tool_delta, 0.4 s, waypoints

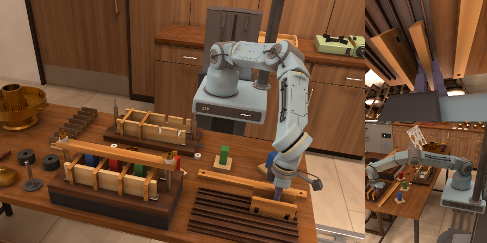R 310 647 679, 0 100 0, 25 0 97, 11. Base. Camera 704, 3 51 86, 100 -5 0

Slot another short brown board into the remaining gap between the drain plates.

R564539367499500464489 B500500500
